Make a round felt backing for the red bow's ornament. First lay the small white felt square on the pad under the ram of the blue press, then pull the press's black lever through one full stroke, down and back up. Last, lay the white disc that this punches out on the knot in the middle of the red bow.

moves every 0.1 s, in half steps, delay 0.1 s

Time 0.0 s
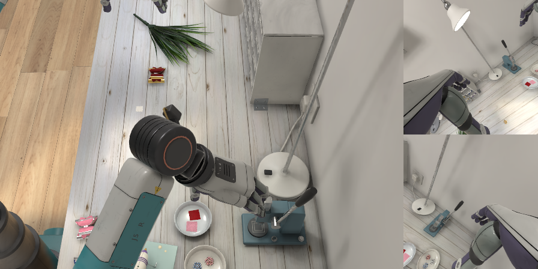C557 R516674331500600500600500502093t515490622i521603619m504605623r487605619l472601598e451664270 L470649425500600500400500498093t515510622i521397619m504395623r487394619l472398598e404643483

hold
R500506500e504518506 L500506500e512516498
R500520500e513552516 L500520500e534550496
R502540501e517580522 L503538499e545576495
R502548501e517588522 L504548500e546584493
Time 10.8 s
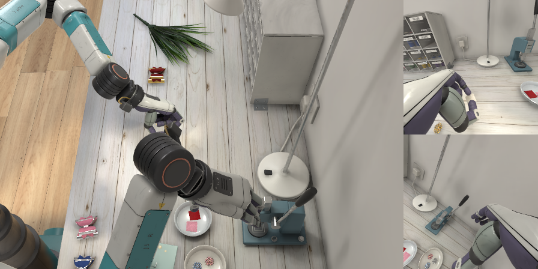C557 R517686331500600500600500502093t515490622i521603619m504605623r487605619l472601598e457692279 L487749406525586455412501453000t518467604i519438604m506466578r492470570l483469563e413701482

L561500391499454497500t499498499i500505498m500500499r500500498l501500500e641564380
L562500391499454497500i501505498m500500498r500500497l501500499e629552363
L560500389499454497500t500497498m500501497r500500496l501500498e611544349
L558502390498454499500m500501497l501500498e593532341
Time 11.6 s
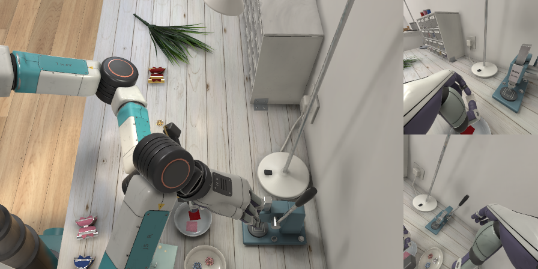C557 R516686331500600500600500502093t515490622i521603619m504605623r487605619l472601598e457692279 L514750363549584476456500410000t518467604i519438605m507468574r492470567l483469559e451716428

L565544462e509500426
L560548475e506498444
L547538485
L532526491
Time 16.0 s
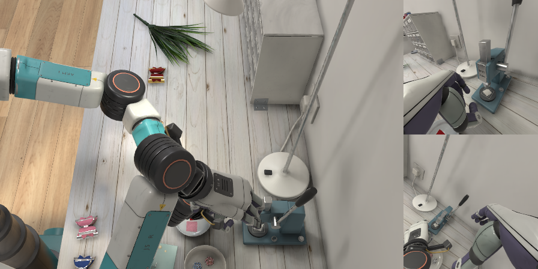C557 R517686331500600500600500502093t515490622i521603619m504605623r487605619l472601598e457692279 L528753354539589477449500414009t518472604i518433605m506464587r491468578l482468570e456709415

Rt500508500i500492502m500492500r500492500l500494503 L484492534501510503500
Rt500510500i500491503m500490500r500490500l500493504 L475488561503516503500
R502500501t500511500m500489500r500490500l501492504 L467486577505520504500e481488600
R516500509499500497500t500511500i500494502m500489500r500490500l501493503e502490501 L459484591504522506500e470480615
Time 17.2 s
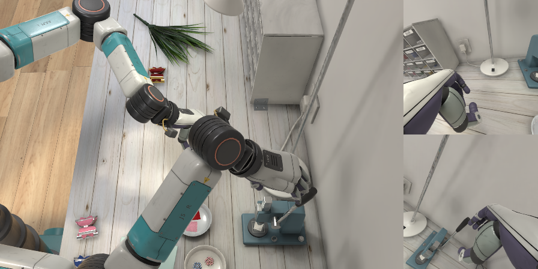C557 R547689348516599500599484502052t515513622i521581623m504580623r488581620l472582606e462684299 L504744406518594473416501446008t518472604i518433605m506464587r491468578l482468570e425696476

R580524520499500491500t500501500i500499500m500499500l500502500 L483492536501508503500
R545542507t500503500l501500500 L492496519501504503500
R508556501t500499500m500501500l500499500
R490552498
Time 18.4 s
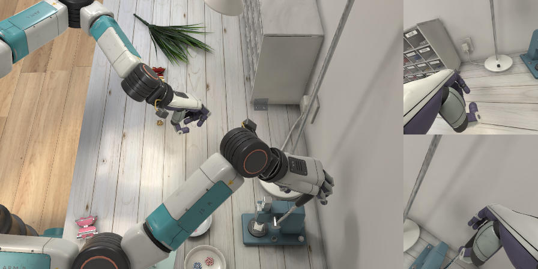C557 R559704351521598500598479502050t515515622i521580623m504580623r488581620l472582606e462691302 L501743413515595473413500451008t518472604i518433605m506464587r491468578l482468570e420694479

R431490496501500487500e487534436
R411492496501500481500
R398504497500500478500
R395516498500500478500
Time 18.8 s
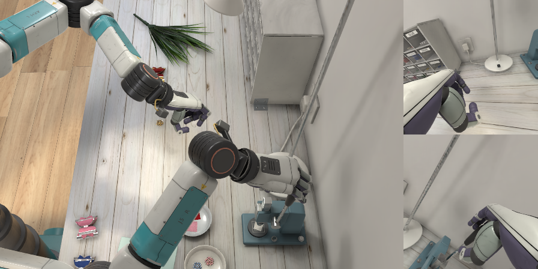C557 R546702351531595501595469502050t515515622i521580623m504580623r488581620l472582606e459698291 L500743413515595473413500451008t518472604i518433605m506464587r491468578l482468570e420694479

R397532499500500478500r500499499
R401544499500500478500r500498499e463554448
R410556498500500478500
R418566499500500478500
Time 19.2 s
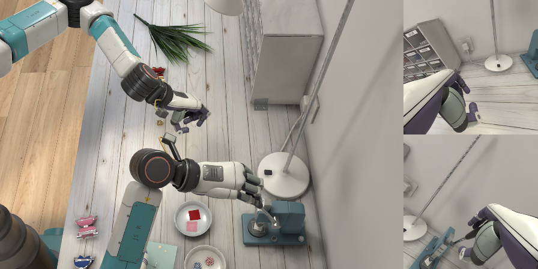C557 R524708350547588501588453502050t515515622i521580623m504581623r487582619l472582606e452711278 L500743413515595473413500451008t518472604i518433605m506464587r491468578l482468570e420694479

R429576499499500480500
R440580499501500481500m500498500e452556474
R457572500500500483500e459544479
R472560499501500487500
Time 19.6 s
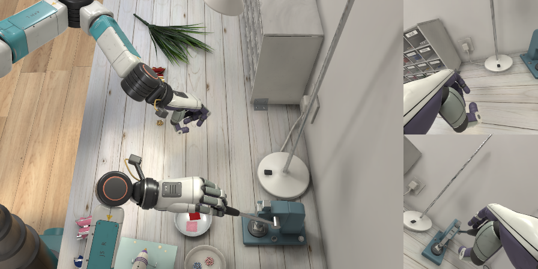C557 R508725350562578502578438502050t515515622i521580623m504581623r487581619l472582606e439726270 L500743413515595473413500451008t518472604i518433605m506464587r491468578l482468570e420694480

R480550501500500489500m499498499r501498501
R485544500499500491500
R489542500501500492500m499497499
R492542499501500492500e482518497
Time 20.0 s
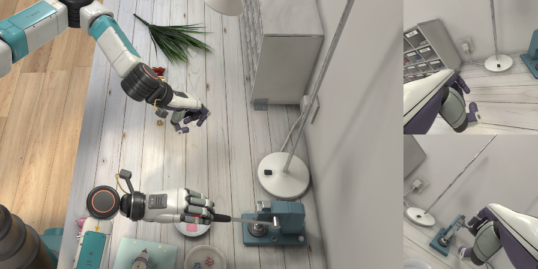C557 R504735350568573502573432502050t515515622i521580623m504581623r488581620l472582606e434731269 L500743413515595473413500451008t518472604i518433605m506464587r491468578l482468570e420694480

R494540500500500494500e486514497
R496536500500500496500m500497500
R498532499m500494500
Rm500491500r501491499
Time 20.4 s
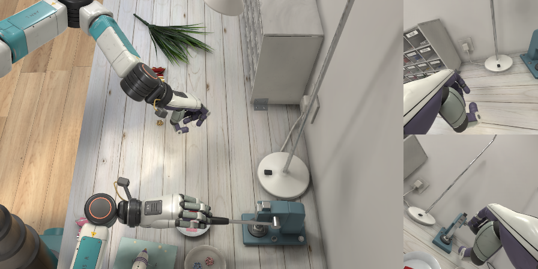C557 R503741350574567502567426502053t515515622i521580623m505586623r487588620l472582606e431735268 L500743413515595473413500451008t518472604i518433605m506464587r491468578l482468570e420694480

R503520499500500504500m499489499r501487499
Rm499487499r502485499
Rm498487499
R503514497m498487498r503484500
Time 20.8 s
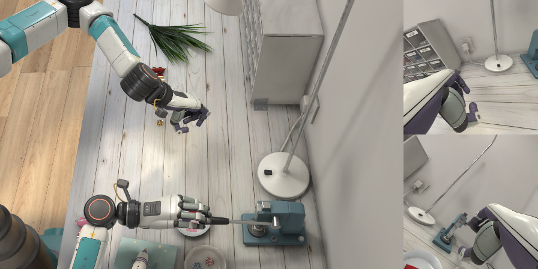C557 R503741350575567502567425502052t515515622i521580623m505585623r486589619l472582606e431735268 L500743413515595473413500451008t518472604i518433605m506464587r491468578l482468570e420694480

R505498498502502512500m498488498r503482500
R508476497502502516500m498488498r503481499
R516446498501500520500r503481499e531466504
R525420497502500522500m497494499e546450508
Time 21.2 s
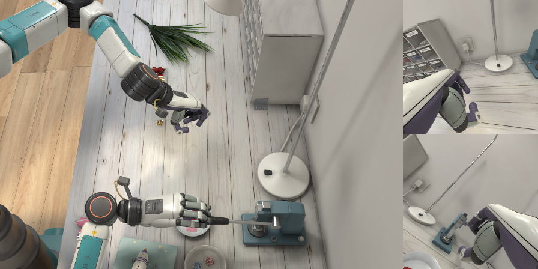C557 R504738350570572502572430502047t515515622i521580623m505574622r488578619l472582606e434731269 L500743413515595473413500451008t518472604i518433605m506464587r491468578l482468570e420694480

R535406499502502522500m498499499e554442516
R547408502499500523500m499502500
R560412501499500523500m500506501
R569420500500500522500m500507501r500501500
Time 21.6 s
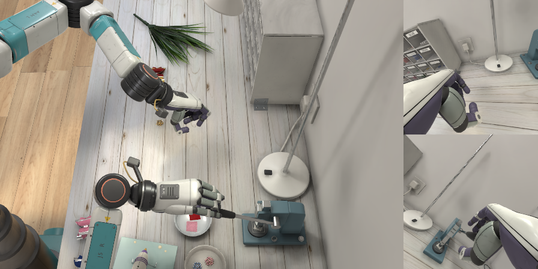C557 R513719350557582501582443502046t515515622i521580623m502572621r489568618l472582606e446718274 L500743413515595473413500451008t518472604i518433605m506464587r491468578l482468570e420694480

R579430502500500522500m501506501r499503501
R585442502500500522500r499505501e544436541
R592456503500500522500r499506501
R594466502500500522500m501501500r499507500
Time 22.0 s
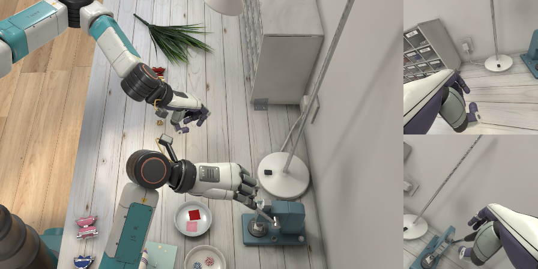C557 R528706350544590501590456502049t515515622i521580623m503579623r488572619l472582606e453708280 L500743413515595473413500451008t518472604i518433605m506464587r491468578l482468570e420694480

R584482502501500520500r499508500
R571492501500500515500r499506500
R565500500500500511500r500504500
R562502501500500511500
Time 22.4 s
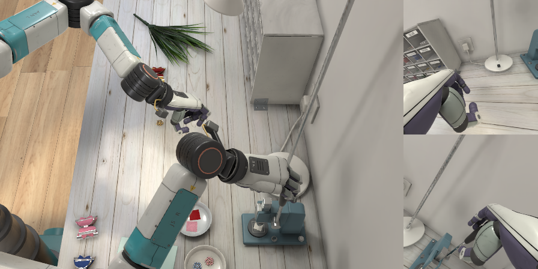C557 R547702351528596501596472502050t515515622i521580623m504580623r487582619l472582606e460696294 L500743413515595473413500451008t518472604i518433605m506464587r491468578l482468570e420694480

R556494501500500511500
R548478500500500506500r500499500
R522452498r500498500
R494436500498502499500
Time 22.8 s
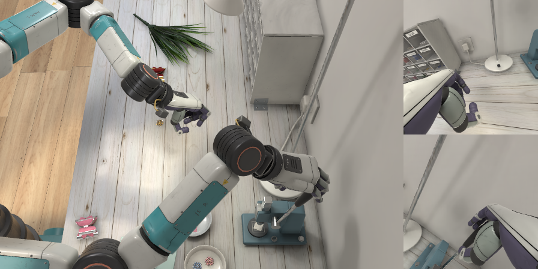C557 R558699351520598502598480502050t515515622i521580623m504580623r487583619l472582606e463687304 L500743413515595473413500451008t518472604i518433605m506464587r491468578l482468570e420694480

R456448497r500498500e498486473
R430474497e493512448
R435492495
R456498497
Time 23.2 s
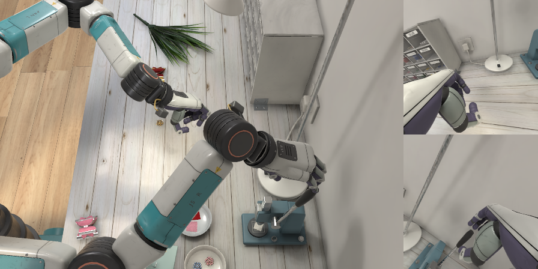C557 R550690351521598501598479502050t515515622i521580623m504580623r487581619l472582606e462685299 L500743413515595473413500451008t518472604i518433605m506464587r491468578l482468570e420694480

R478500500
R492500499
hold
hold
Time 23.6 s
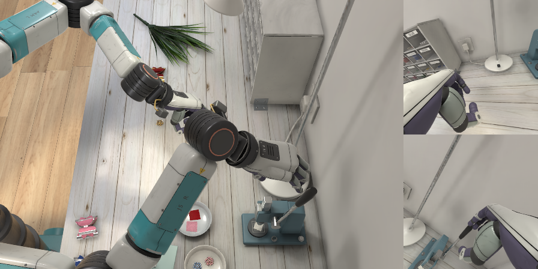C557 R544689351521598501598479502050t515515622i521580623m504580623r487581619l472582606e462688295 L500743413515595473413500451008t518472604i518433605m506464587r491468578l482468570e420694480

R488486493 Lt500501500i500499501
R476470486
R461454478
R451446472 L501500498
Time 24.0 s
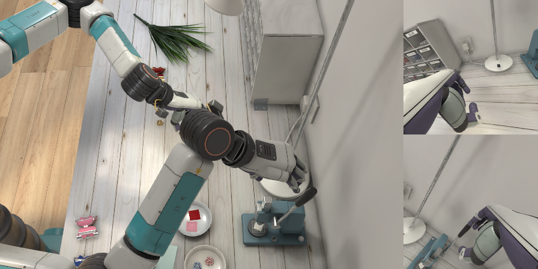C557 R540685349521598501598479502050t515515622i521580623m504580623r487581619l472582606e461686292 L500743413515595473413500451010t518473604i518432606m506464587r491468578l482468570e420694480

R447442470 L507504483499494497500
R452446470 L514506465498488495500
R462458476 L524512441496482494500
R474470483 L534516421494474493500e572530434
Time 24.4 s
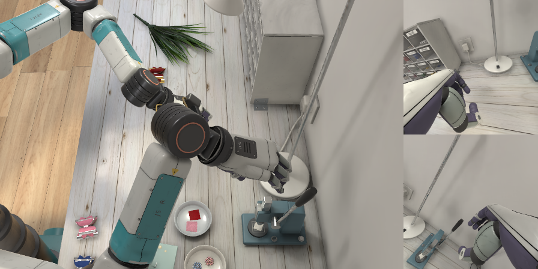C557 R529673342521598501598479502050t515515622i521580623m504580623r487581619l472582606e460682286 L503744408519594473416501446010t518473604i518432606m506464587r491468578l482468570e427698474

R488484493 L540520406493468491500e583534413
L541520398492466488500e581540397
L541522394491466490500e573542385
L543522394491466490500e563538377
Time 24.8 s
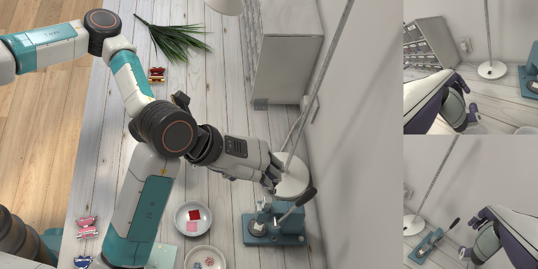C557 R527671341521598501598479502050t515515622i521580623m504580623r487581619l472582606e460681285 L511748390530591473429502430010t518473604i518432606m506464587r491468578l482468570e441704458

L543522394492466488500e553534370
L542522396492466488500e542530366
L544522401492468488500e529524365
R498498499 L544526412493472491500e518518371
